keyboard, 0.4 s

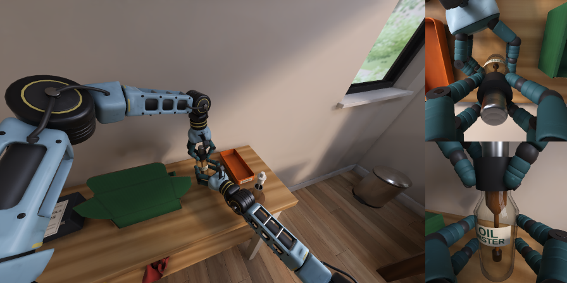R -44 470 428, -66 5 75, 75 0 66, 46, tips 18 -30 130, 19 32 131, -19 32 131, -19 -30 131. L -48 395 434, 1 100 1, -94 1 -34, 25, tips 20 19 130, 19 -22 130, -19 -14 129, -19 11 129. Base. Camera 536, 0 61 80, 100 0 0

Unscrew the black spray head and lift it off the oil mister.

R> x15 L> e18 z13 thumb 0 23 7 index 0 -31 12 middle -1 -29 11 ring -1 29 11
